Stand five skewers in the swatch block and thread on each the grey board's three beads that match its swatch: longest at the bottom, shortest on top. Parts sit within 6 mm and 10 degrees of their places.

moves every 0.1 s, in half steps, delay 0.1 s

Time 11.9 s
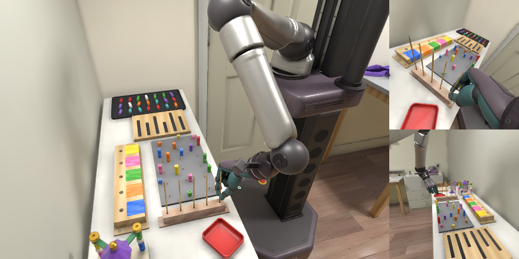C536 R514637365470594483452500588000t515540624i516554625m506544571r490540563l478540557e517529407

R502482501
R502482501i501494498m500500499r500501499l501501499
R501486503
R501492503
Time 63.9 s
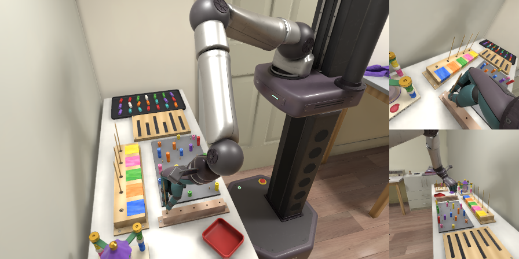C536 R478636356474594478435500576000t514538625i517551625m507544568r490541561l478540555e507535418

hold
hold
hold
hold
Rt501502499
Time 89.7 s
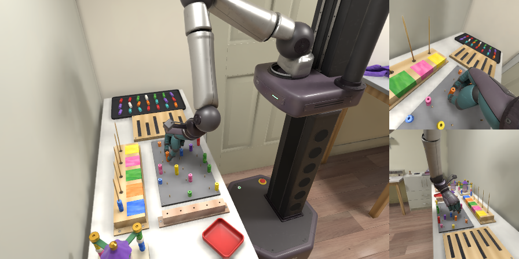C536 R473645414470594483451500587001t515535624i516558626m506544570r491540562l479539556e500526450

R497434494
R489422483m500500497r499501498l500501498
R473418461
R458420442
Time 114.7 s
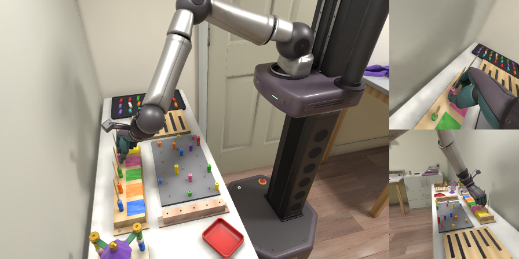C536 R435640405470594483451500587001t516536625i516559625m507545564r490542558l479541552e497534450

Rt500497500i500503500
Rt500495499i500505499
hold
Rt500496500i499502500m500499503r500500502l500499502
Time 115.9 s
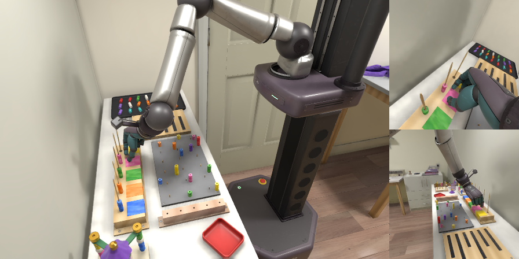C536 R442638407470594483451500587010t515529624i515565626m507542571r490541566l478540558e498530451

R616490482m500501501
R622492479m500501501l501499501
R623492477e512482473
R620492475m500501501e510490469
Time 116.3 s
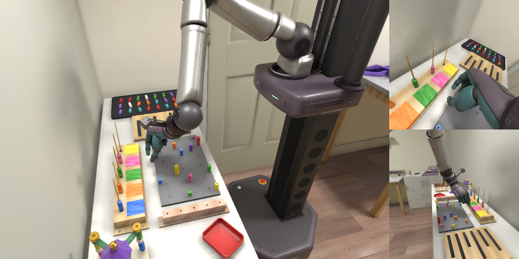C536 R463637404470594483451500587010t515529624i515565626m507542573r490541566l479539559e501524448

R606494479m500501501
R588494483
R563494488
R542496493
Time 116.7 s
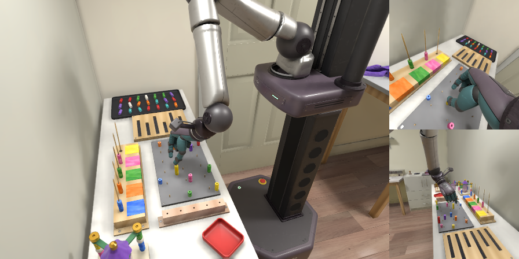C536 R481636400470594483451500587011t515529624i515565626m507543574r490541566l479539560e502522443

R523504499
R512510504
R502510505
R499508506
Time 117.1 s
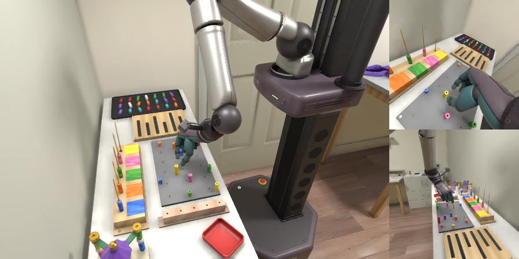C536 R485637400470594483451500587011t515529624i515565626m507543574r490541566l479539560e503522441

hold
hold
hold
R496506500
R492514498
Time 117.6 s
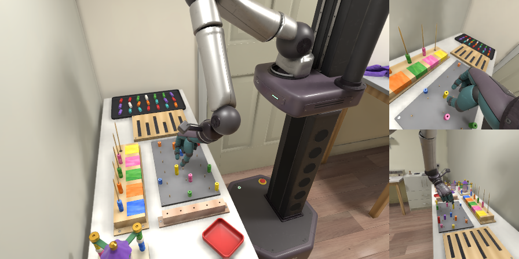C536 R485638400470594483451500587011t515529624i515565626m507543574r490541566l479539560e503523441

R489524494
R489530494
R488532496
R494528499
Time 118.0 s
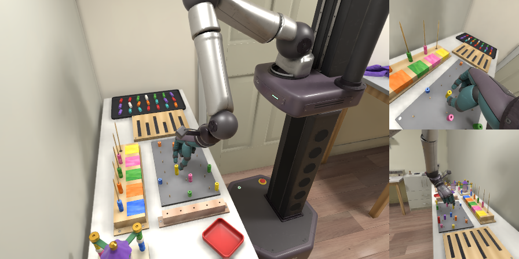C536 R483641399470594483451500587011t515529624i515565626m507543574r490541566l479539560e501526439

R496520500
R501514503
R501506503
hold
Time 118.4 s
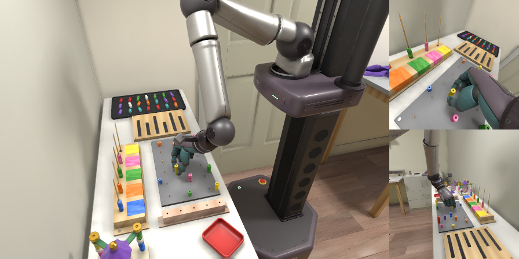C536 R482646399470594483451500587011t515529624i515565626m507543574r490541566l479539560e500530437

hold
Rt500505500i501494500
hold
Ri501494500
Rt500504500i500494500
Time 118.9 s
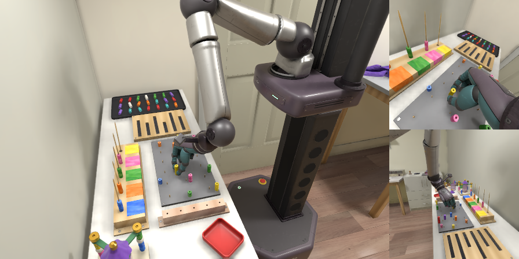C536 R482646399470594483451500587005t515532624i516561626m507543574r490541566l479539560e500530437

Rt500504500i500494500
Rt500502500i500497499
Rt501506498i501493497m500500499r500500498l500501498
Rt501507497m500500497r500500497l500500497
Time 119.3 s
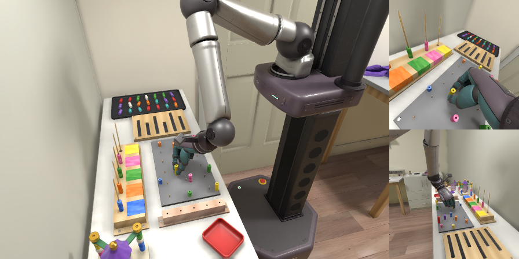C536 R482646399470594483451500587002t515533625i516557627m507543574r490541566l479539560e500530437

Rt501510497i502491497
R502492501m500500497r500500497l501500497
R502482501t500508498m500500497r499500497
R501464503m500500497l500501498
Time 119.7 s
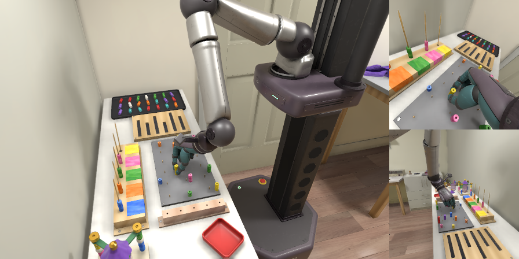C536 R482646399470594483451500587001t515534624i517557626m507543571r491540563l479539556e500530437

R498450504t501508498m500500497r500500497l500501498
R491430509e514452533
R476418515m500500497r500501498l500501498
R449416527
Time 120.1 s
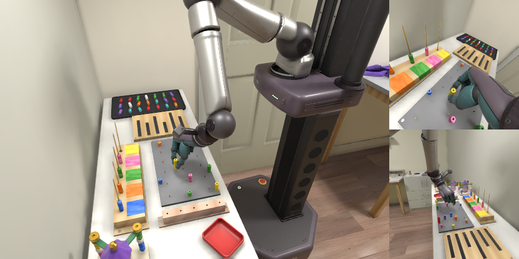C536 R481638399470594483451500587001t515534624i517557626m507544567r490540560l479540554e502524440

R426424538
R409430547m500501499r500501499
R403436550
R399438553
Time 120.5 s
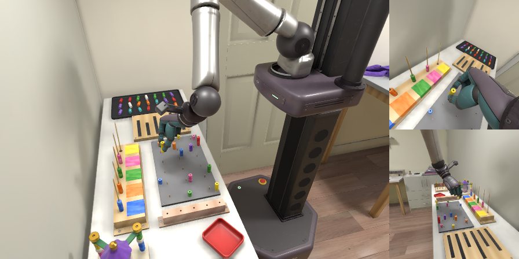C536 R469624405470594483451500587001t515534624i517557626m507544565r490541558l478541552e506514451

R398440552
R399440553
R401440550
R413446544e505498537
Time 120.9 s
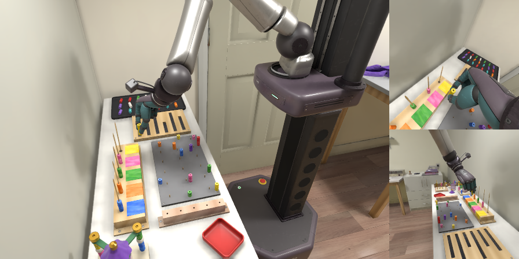C536 R451613414471594483451500587002t515534624i517557626m507545564r490542558l479541552e509509461

R427454539
R446466530
R462476521
R479492514t502509498i500492498
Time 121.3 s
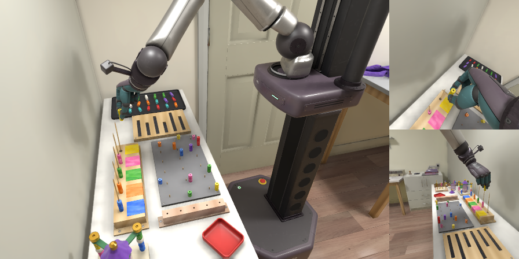C536 R437605421471594483451500587002t515534624i517557626m507545564r490542558l479541552e510508467

R491504509
R499510506
R500508504
R503506504
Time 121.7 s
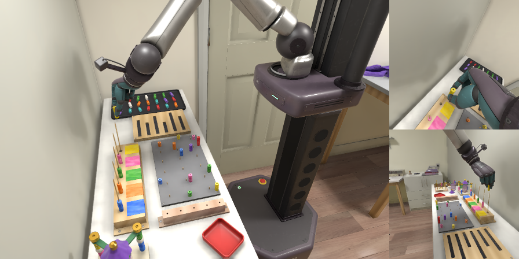C536 R434605422470594483451500587002t515535625i516557626m507545564r490542558l479541552e509509468

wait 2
R502498501
hold
R500498500
R496502495
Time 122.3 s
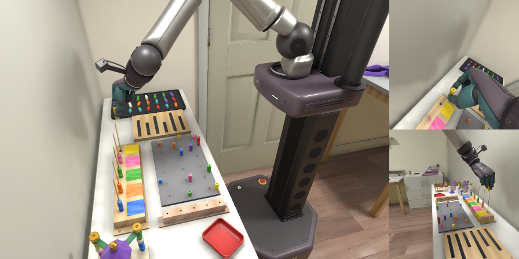C536 R434606423470594483451500587002t516535625i516557626m507545564r490542558l479541552e509509468

R490504490t501508498i502490497
R490506490
R494506494
R498508499
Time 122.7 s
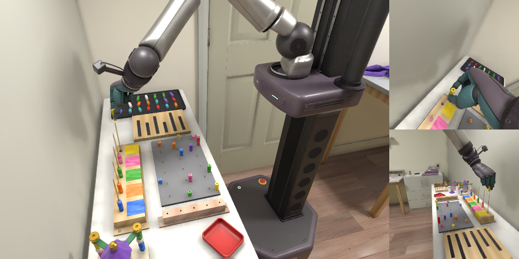C536 R432607421470594483451500587002t515534625i516557626m507545564r490542558l479541552e508511466

R502510501
R502514501
R502518501
R502524501
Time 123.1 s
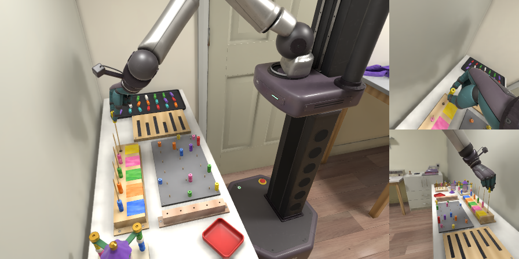C536 R432608421470594483451500587002t515534625i516557626m507545564r490542558l479541552e507512466

R500532500
R500546500
R499560502
R498574504
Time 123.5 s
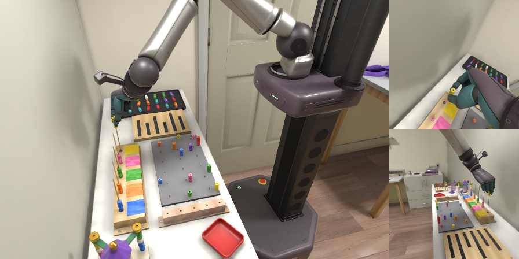C536 R432614421470594483451500587002t515534625i516557626m507545564r490542558l479541552e505515465

R498584504
R499584502
R499576502
R501562503
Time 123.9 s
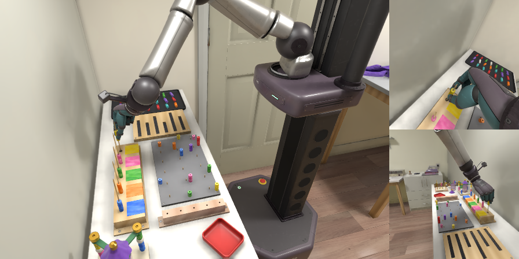C536 R431629421470594483451500587002t515534625i516557626m507545564r490542558l479541552e500524462

R501548503
R502530501e488530498
R502518501e493518501
Re496512500
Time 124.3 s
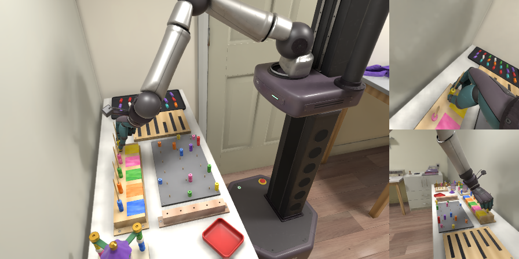C536 R431638421470594483451500587002t515534625i516557626m507545564r490542558l479541552e497530460

hold
R502500501
hold
hold
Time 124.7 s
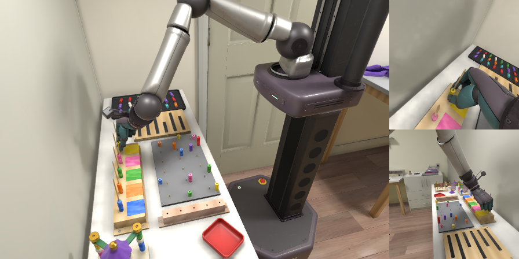C536 R431639421470594483451500587002t515534625i516557626m507545564r490542558l479541552e497531461

hold
hold
hold
hold
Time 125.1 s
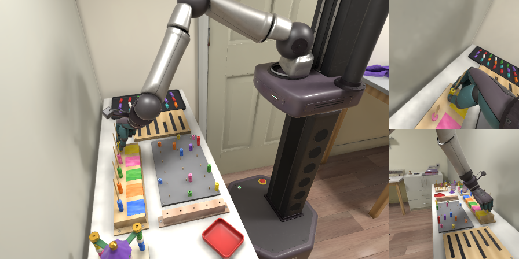C536 R431639421470594483451500587002t515534625i516556626m507545564r490542558l479541552e497531461

Ri501492497
Rt500504499i500496499
Rt500499500i500501500
Rt500498500i500502500
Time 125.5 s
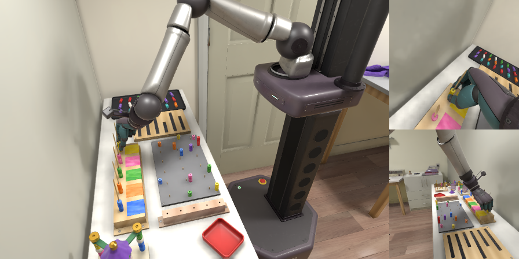C536 R431639421470594483451500587002t515534625i516557626m507545564r490542558l479541552e497531461

Rt500496500i500504500
Rt500492499i499510499m500500502r500500502l500500502
Rt500495499i499508499m500501504r500500503l500499504
Rt500499500i499504500m499501504r500500504
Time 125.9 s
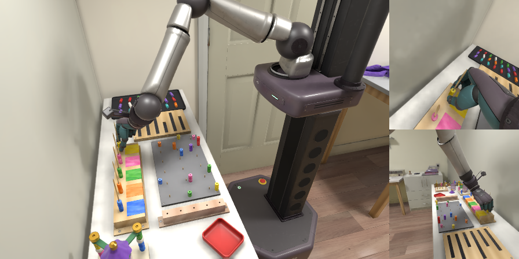C536 R431640421470594483451500587009t515529625i516562626m507545565r490542558l478541553e497531461

Rm499499507r500500503l500500503
R507496504i500499500m500498505l500500502
R513496509m500499504r500500502
R527494514m500500502l500500501
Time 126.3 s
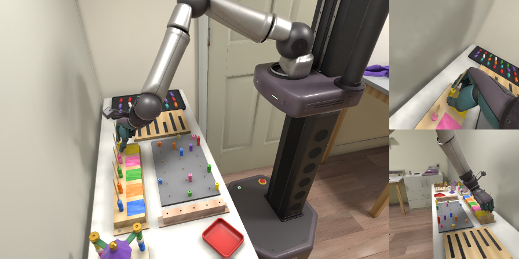C536 R431640421470594483451500587012t515528625i515566626m506544572r490542563l478540557e497531461

R543492518r500500502l500500501
R566490517r500499501
R586492512500502500500r500499501
R604496505500504500500l501499501
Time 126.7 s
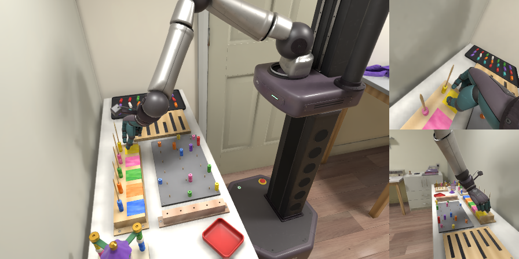C536 R438638424470594483451500587012t515528625i516566626m506544574r490542565l478540558e498527463

R614498499500506500500r500499501
R617498497500506500500e508480489
R617498497500506500500e507486486
R617498497501506498500e505490482
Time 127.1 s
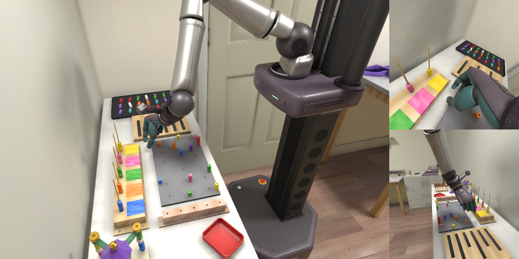C536 R457638424469594484454500589012t515528625i516566626m506544574r490540566l479539559e501522462

R616500496501506498500e503494477
R606500497501508498500
R590500498500508500500
R569498498500506500500
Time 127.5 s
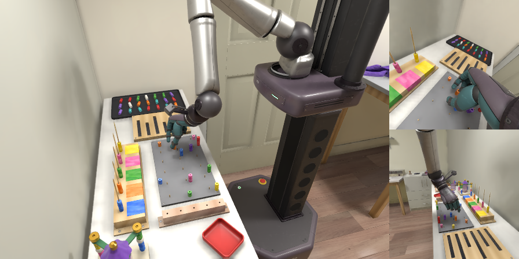C536 R477638423469594485458500591012t515528625i516566626m506544574r490540566l479539559e502520458

R550498499500504500500
R530502503
R513508505
R503512506
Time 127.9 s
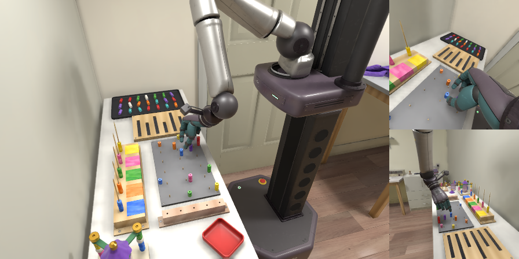C536 R487638423468594486460500592012t515528625i516566626m506544574r490540566l479539559e502520454

R500510504
R500506504
R501502503
hold
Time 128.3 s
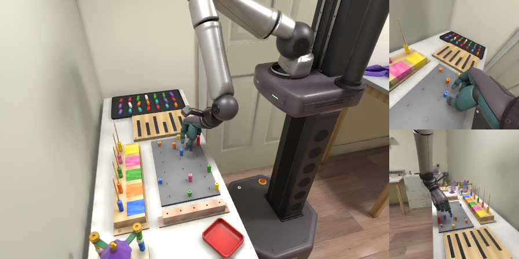C536 R488640423468594487460500592012t515528625i516566626m506544574r490540566l479539559e501522454

R501500503500502500500
hold
hold
hold
R498504499
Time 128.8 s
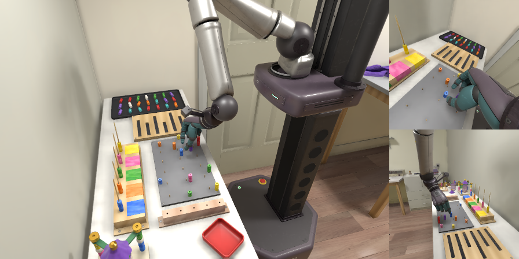C536 R488640423468594487461500592012t515528625i516566626m506544574r490540566l479539559e501522454

R492508498
R488516496
R487520495
R490524497
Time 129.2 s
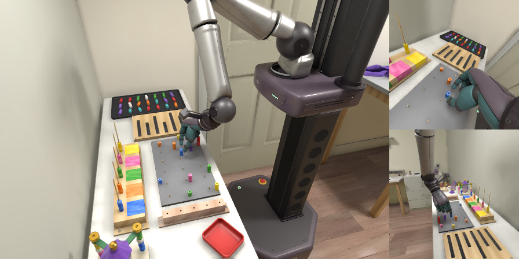C536 R486642423468594487461500592012t515528625i516566626m506544574r490540566l479539559e500523454

R494522499
R496514500
R500510500
hold
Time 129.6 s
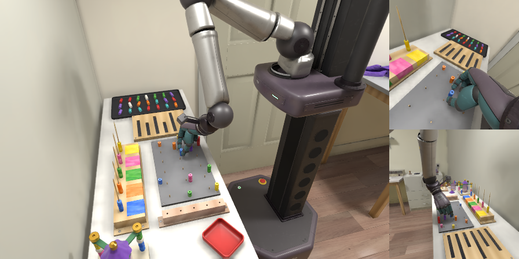C536 R484646422468594487461500592012t515528625i516566626m506544574r490540566l479539559e499527452

hold
hold
Rt500506500i500495500
hold
Rt499506500i500494500
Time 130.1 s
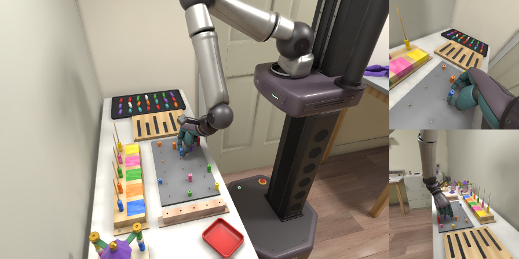C536 R485646422468594487461500592008t515531625i516563626m506544574r490540566l479539559e499527452

Rt500506500i501494500
Rt500505500i501494500
Rt500503499i500497499
Rt501507497i501493497m500500498r500500498l500500499
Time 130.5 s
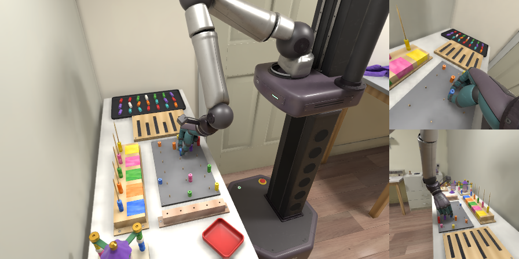C536 R485646422468594487461500592002t515535625i516559627m506544574r490540566l479539559e499527452

Rt501508497i501492497m500500497r500500497l500500497
R501498503t501509497i501491497m500500497l501500497
R501490503i501492498m500500497r500500497
R501482503m500500497r500500497l501501498
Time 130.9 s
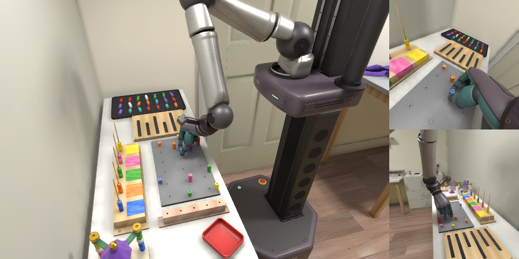C536 R485646422468594487461500592001t515535624i516558626m506544571r490540563l479539557e499527452

R502468501m500500497l500500498e510476515
R500454500m500500497r500500497l500500498e515466519
R496436491e524452519
R489422478m500500497r500501498l500501498e529444513
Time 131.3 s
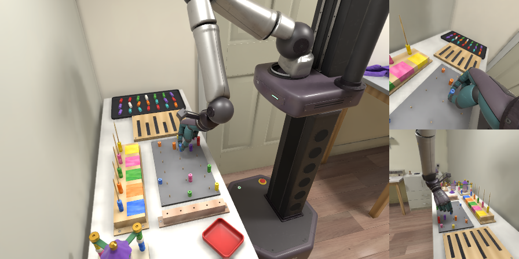C536 R484640422468594487461500592000t515536624i516558626m506544567r491540560l479539554e500523454

R476424456
R462432430
R452444411r499501499l500501499
R449452405
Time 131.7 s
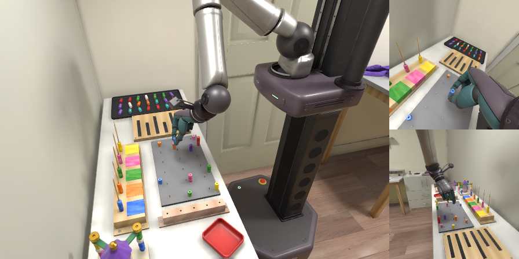C536 R479627413468594487461500592001t515536624i516558626m506544565r491541558l479540552e505515454

R447456404
R449456405
R448456402
R448456402
